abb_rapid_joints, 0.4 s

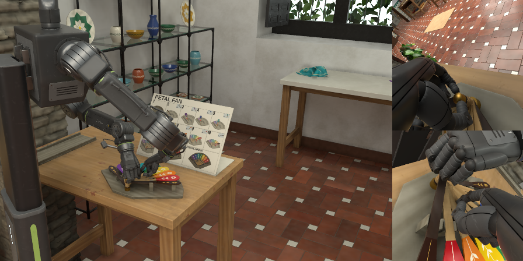R joints 37 42 -77 88 93 -61 -93, 343 -136 885, -1 1 -100, -56 83 1, 0, tips 27 66 79, 24 92 102, 4 34 54, -8 31 49, -19 32 45. L joints 22 14 -78 95 -136 54 147, 249 -110 888, 0 0 -100, 19 98 0, 8, tips 16 -24 90, 15 -51 91, 5 -38 64, -8 -34 58, -18 -33 51. Torso joints 930. Base. Camera -358 -1390 1639, 55 76 -36, 81 -58 2
T_ROB_R: MoveAbsJ [37.3,42.0,-77.5,88.1,92.8,-61.2,-92.9], vmax, fine, tool0;
T_ROB_R: g_MoveTo 0.0;
T_ROB_R: Set_thumb [27.3,65.7,79.4];
T_ROB_R: Set_index [24.1,92.3,102.1];
T_ROB_R: Set_middle [4.3,33.9,53.7];
T_ROB_R: Set_ring [-8.5,31.2,49.5];
T_ROB_R: Set_little [-18.7,31.8,45.5];
T_ROB_L: MoveAbsJ [22.4,14.3,-77.6,94.8,-136.0,53.8,146.9], vmax, fine, tool0;
T_ROB_L: g_MoveTo 7.5;
T_ROB_L: Set_thumb [15.5,-24.4,89.7];
T_ROB_L: Set_index [15.3,-51.4,91.1];
T_ROB_L: Set_middle [5.5,-37.5,64.1];
T_ROB_L: Set_ring [-8.3,-33.8,57.5];
T_ROB_L: Set_little [-17.9,-33.1,51.0];
Set_torso [929.6];
Set_base [0.0,0.0,0.0];

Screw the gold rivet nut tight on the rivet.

T_ROB_R: MoveAbsJ [37.3,42.0,-77.7,88.1,92.0,-60.9,-92.6], vmax, fine, tool0;
T_ROB_R: Set_thumb [28.0,65.1,79.6];
T_ROB_R: Set_index [23.3,88.9,103.4];
T_ROB_R: Set_middle [4.3,33.8,54.1];
T_ROB_R: Set_ring [-8.5,30.7,50.0];
T_ROB_R: Set_little [-18.5,31.8,45.4];
T_ROB_L: g_MoveTo 0.0;
T_ROB_L: Set_thumb [13.1,-32.9,87.4];
T_ROB_L: Set_index [17.2,-42.1,88.3];
T_ROB_L: Set_middle [5.5,-37.6,63.7];
T_ROB_L: Set_ring [-8.3,-33.8,57.7];
T_ROB_L: Set_little [-17.5,-33.2,50.7];
Set_base [0.0,0.1,0.0];
